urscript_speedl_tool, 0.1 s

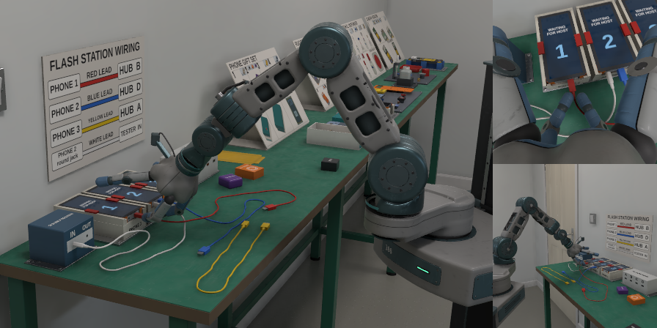R -199 582 1536, -55 76 34, 83 49 25, 125, tips 0 -126 136, 128 0 134, 0 18 157, -17 0 157. Base. Camera 645, 1 29 96, 100 -3 0

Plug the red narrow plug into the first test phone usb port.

speedl(in_tool([0.013, 0.003, -0.048, 0.00, -0.03, -0.02]), a=5)
rq_move(56)
set_thumb([0.000, 0.000, 0.000])
set_index([0.000, 0.000, 0.000])
set_middle([0.000, 0.000, 0.000])
set_ring([-0.011, 0.000, 0.015])
set_base([0.000, 0.000, 0.00])
